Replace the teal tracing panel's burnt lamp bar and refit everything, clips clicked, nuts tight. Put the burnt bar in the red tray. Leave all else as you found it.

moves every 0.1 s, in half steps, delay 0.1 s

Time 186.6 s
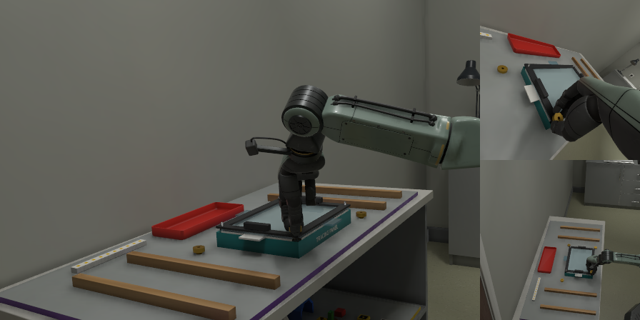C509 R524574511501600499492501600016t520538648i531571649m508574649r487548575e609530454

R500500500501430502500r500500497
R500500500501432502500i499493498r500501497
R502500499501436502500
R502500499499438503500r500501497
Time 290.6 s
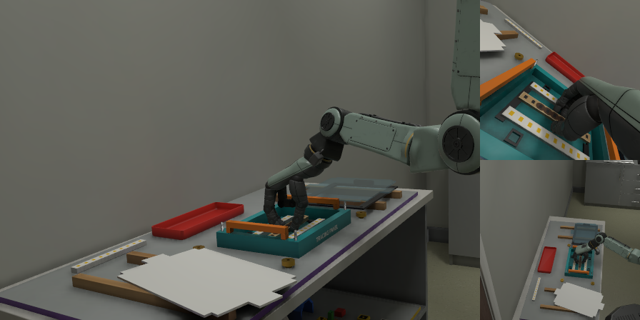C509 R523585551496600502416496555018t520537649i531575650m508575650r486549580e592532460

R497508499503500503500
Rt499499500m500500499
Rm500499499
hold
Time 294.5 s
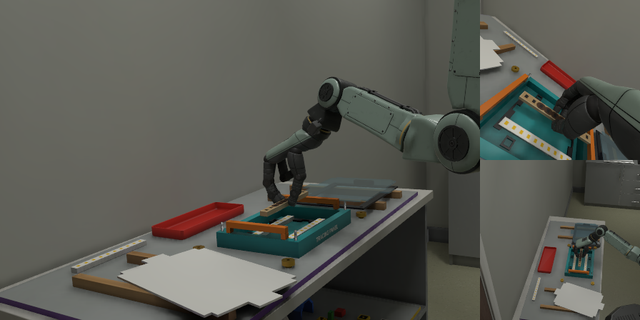C509 R523570551498600502416497554013t519540649i530572650m508573650r486551567e591532462

hold
R480500510497500497500
R459496523496500495500
R435498539
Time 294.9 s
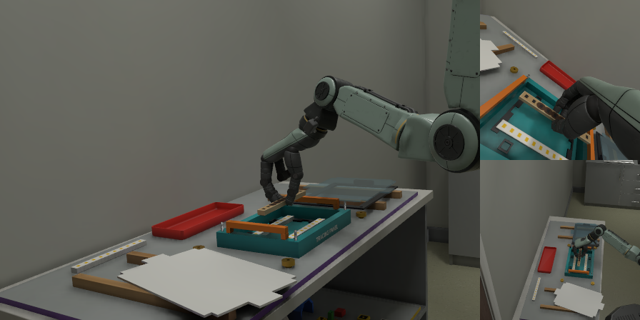C509 R520569552499600500416499554013t519540649i530572650m508573650r486551567e590531464

R417502549
R410502554
R410500554
R411500555
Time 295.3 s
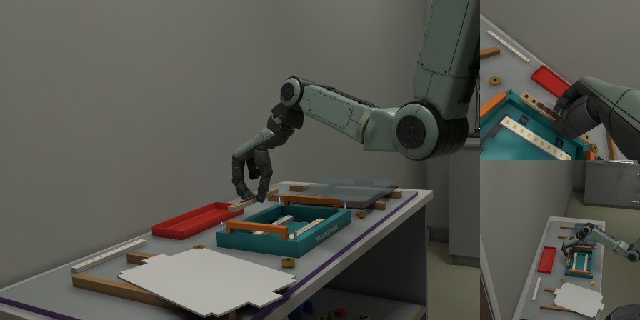C509 R503569563501600499416501554013t519540649i530572650m508573650r486551567e579528479

R411502555
R411502555
R412502555
R423510547
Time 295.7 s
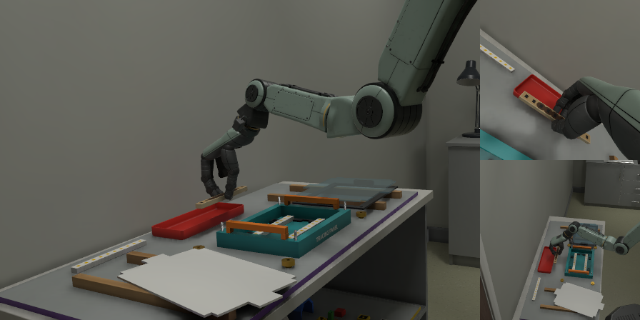C509 R483569576501600499416501554013t519540649i530572650m508573650r486551567e565520494

R435520539501502502500
R454532527
R476542512501500502500
R494540502
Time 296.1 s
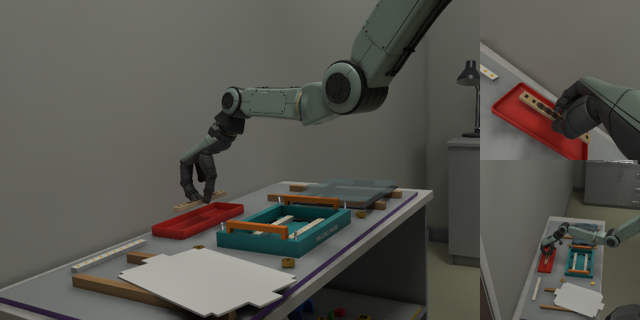C509 R471574584501600498416502555013t519540649i530572650m508573650r486551567e553509505

hold
hold
hold
hold
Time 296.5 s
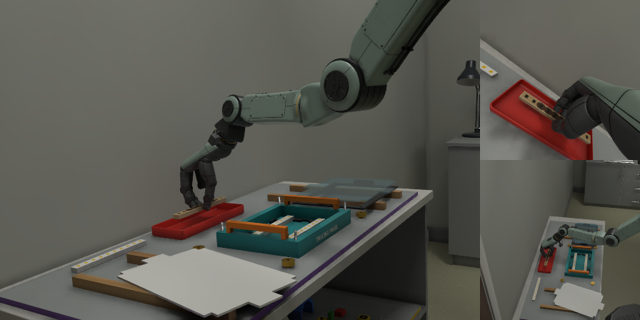C509 R471577584500600499416501554013t519540649i530572650m508573650r486551567e552508506

hold
R497516497
R497528497
R497532499
R497532499
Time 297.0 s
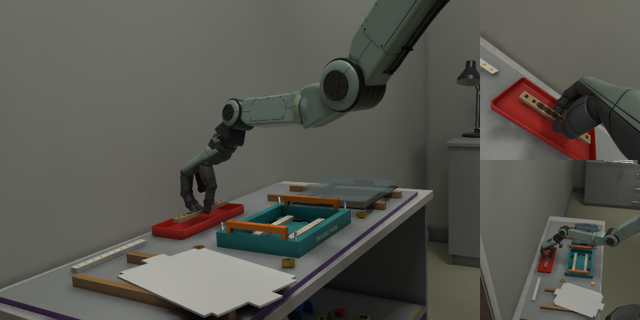C509 R471580584500600498416501554013t519540649i530572650m508573650r486551567e552507506

R499526498
R499518498
R499510498
hold
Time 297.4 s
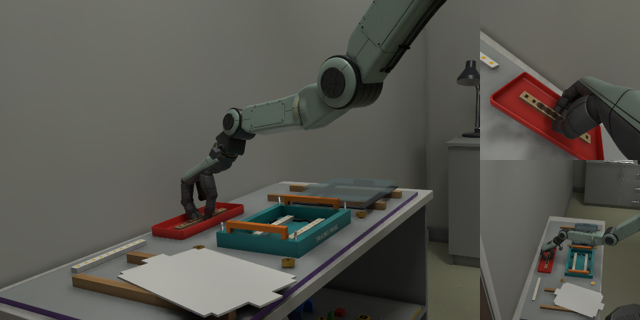C509 R471585584500600498416501554013t519540649i530572650m508573650r486551567e551506507

hold
Rt501508498i500496499m500496499
Rt500499500i500499500m500499500
Ri500501500m500501500
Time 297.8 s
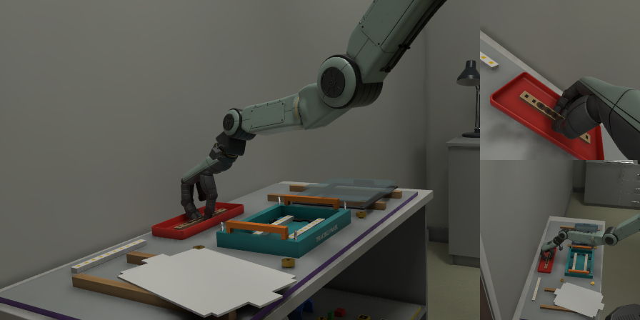C509 R471585584500600499416501555014t519540649i531573650m508573650r486551567e551506507

Rt500499500
Ri500501500m500501500
Rt500499500i500501500m500501500
Rt500496500i500503500m500503500
hold
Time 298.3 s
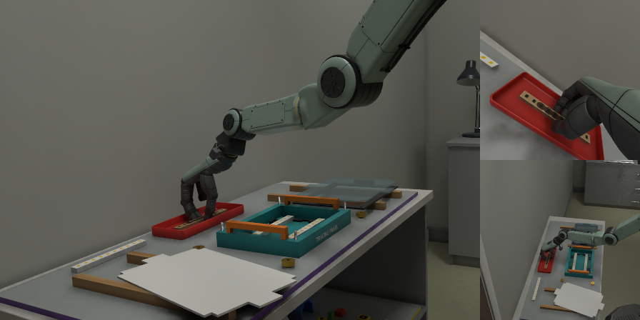C509 R471585584500600499416501555017t519539649i531575650m508575650r486551567e551506507

Rt500495500m500503499
hold
Rm500501500
Rm500498500
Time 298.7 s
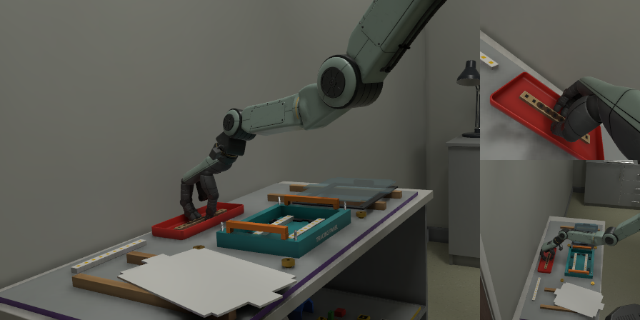C509 R471585584500600499416501555023t519536649i530577650m508578649r486551567e551506507

R497494499t500500501m500499501r500497513
R497474497t500506499i500497499m500499499r500497512
R491458490t500501500i500499500m500500501r500499507
R481456474502500499500r500500503
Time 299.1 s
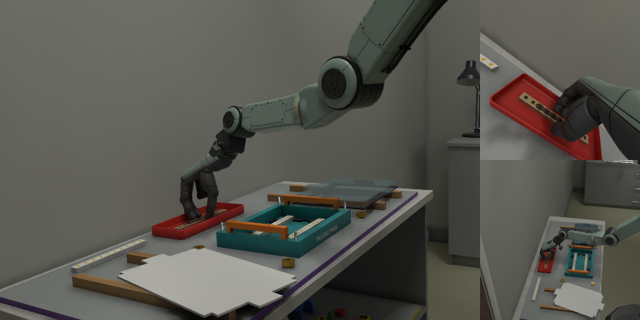C509 R471583584500600499416501554022t519536649i530577650m508577650r486548577e552507507

R465466456
R448488435t500499500
R438500423m500500499
R436504417
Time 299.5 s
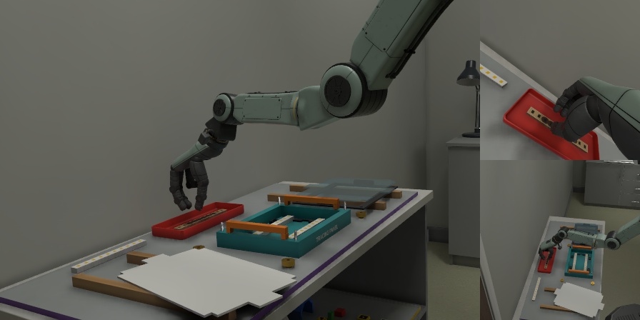C509 R464575575500600500416500555022t519536649i531576650m508577650r486548580e551510500

R437504419
R437502421
R437502421
R437502421
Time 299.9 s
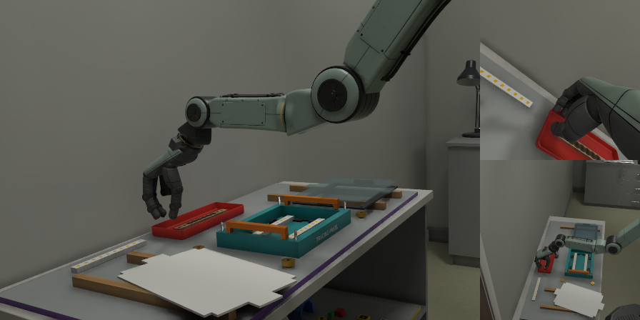C509 R451575557500600500416500555022t519536649i531576650m508577649r486548580e546511492

R438502423
R440502422
R442504424
R443502426
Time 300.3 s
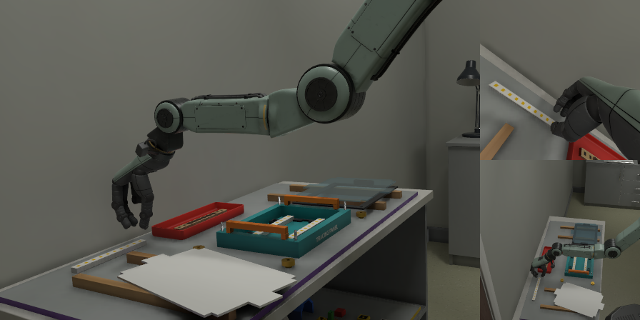C509 R437575540500600500416500555022t519536649i531576650m508577649r486548580e539510486

R455506443
R480516471
R498516492
R504508501
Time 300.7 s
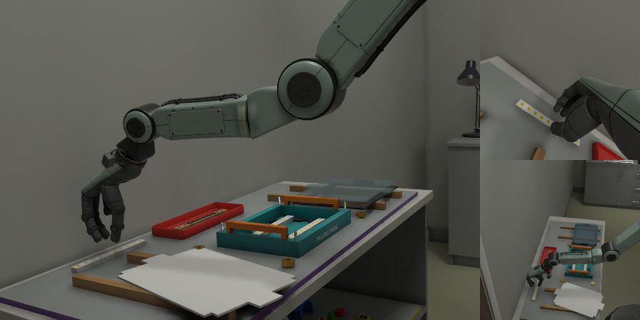C509 R426578526501600500416501555022t519536649i531576650m508577649r486548580e533507482

hold
hold
hold
hold
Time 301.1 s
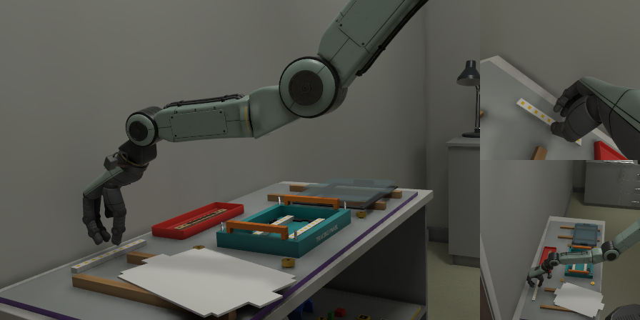C509 R426579526500600500416500555022t519536649i531576650m508577649r486548580e533507482

hold
R508498506
R509498508
hold
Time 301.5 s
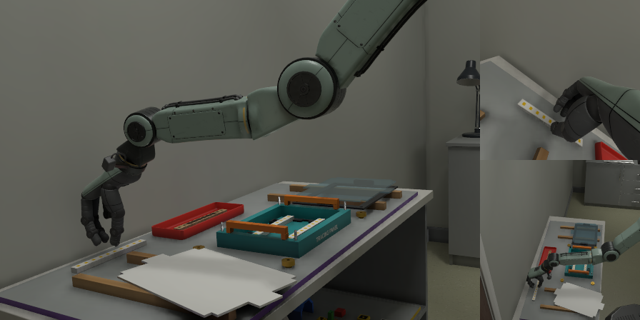C509 R426579526500600500416500554022t519536649i531576650m508577649r486548580e533507482

hold
hold
R502512499
R503524501
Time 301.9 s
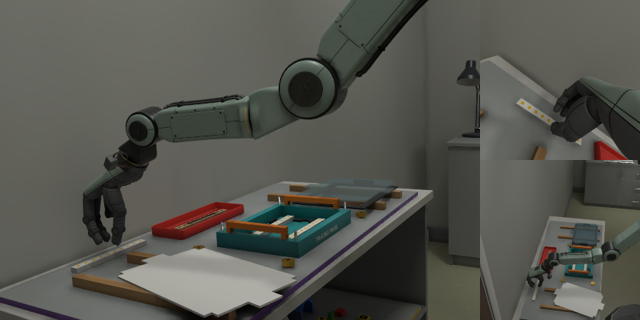C509 R426579526500600500416500555022t519536649i531576650m508577649r486548580e534507482

R505526503
R504522501
R503520501
R502518499
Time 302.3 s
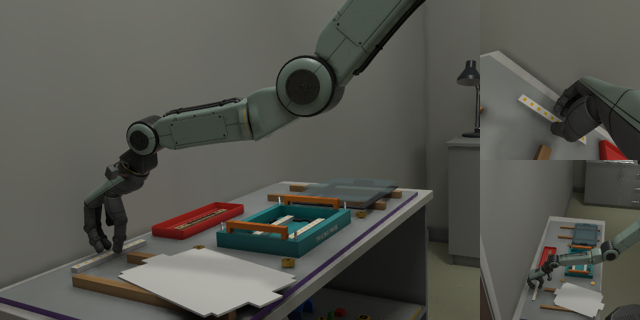C509 R426584526500600499416501555022t519536649i531576650m508577649r486548580e532506482

R503510501
hold
hold
hold
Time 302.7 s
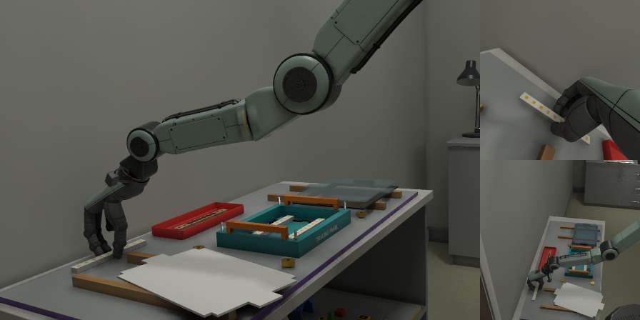C509 R426586526500600500416500554022t519536649i530576650m508577649r486548580e532505483

hold
hold
R504500501
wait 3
Rt500503500i500497500m500497500
Rt500505500i500495500m500496500
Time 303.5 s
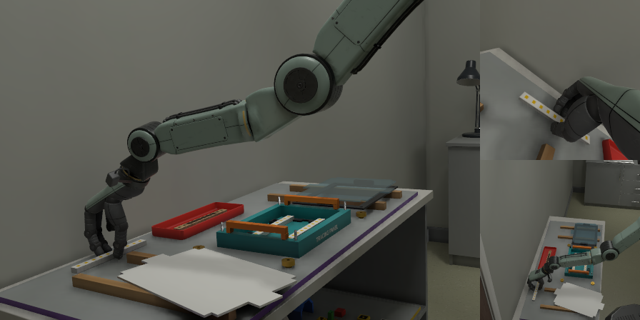C509 R426586526500600500416500554022t519536649i530576650m508577649r486548580e532505483

Ri500495500m500496500
Rt500502500i500495500m500496500
Ri500499499m501500500
Rt501508498i499496499m500498499r500500498
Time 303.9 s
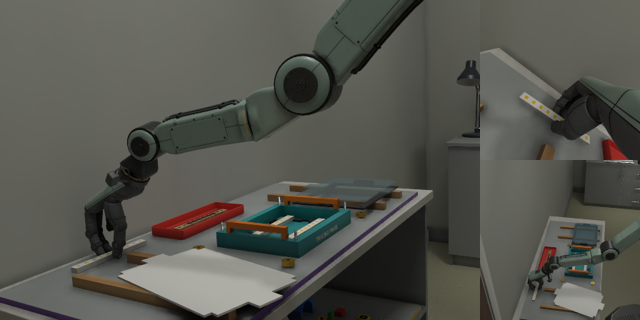C509 R426586526500600500416500555015t519538649i531572651m508573650r486548580e532505483

Rt502515496i499494498m500496498r500500496
Rt502518494i499492497m499493497
Ri499491497r500500496
Ri498490497m499492497r500500497
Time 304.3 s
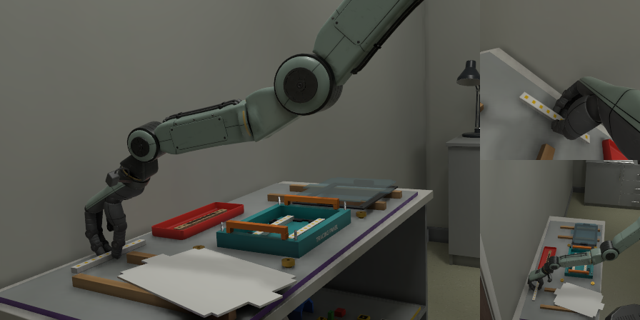C509 R426586526500600500416500555013t519541648i531572650m508573650r486548576e532505483

Rr500500497
Rt502516495r500501497
hold
R503496503r500501497
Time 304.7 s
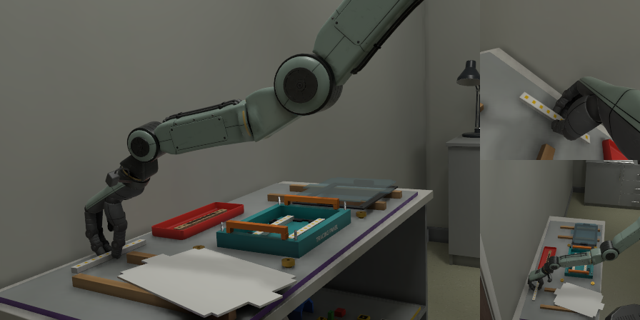C509 R426586526500600500416500554013t519540648i530572650m508572649r486549572e532505483

R503490501
R503484501r500501497
R504478501
R504474501
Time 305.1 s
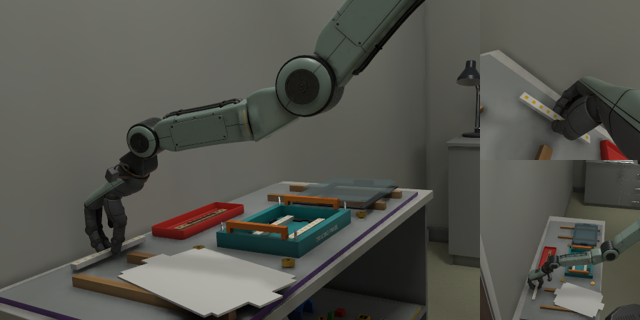C509 R426584526500600500416500555013t519540648i530572650m508572649r486550569e532506482

R504474501r500502499
R503480501
hold
R503498501
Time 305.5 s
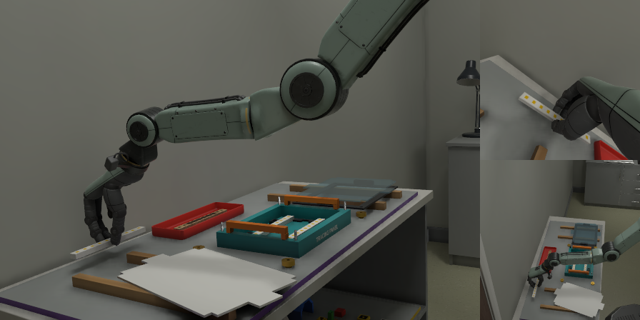C509 R427579526500600500416500555013t519540648i530572650m508572649r486552568e534507482

hold
hold
R503476501
R508454504
R532452509502500499500
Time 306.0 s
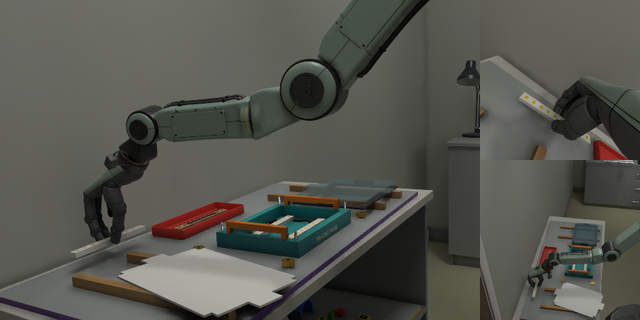C509 R426577526500600500416500554013t519540648i530572650m508572649r486552568e534508482

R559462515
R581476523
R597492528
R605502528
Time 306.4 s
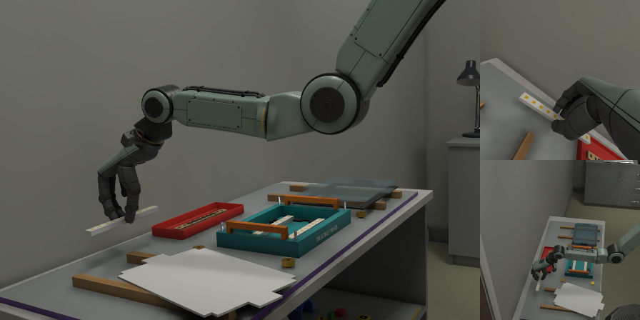C509 R437568529500600501416499555013t519540648i530572650m508572649r486552568e544515480

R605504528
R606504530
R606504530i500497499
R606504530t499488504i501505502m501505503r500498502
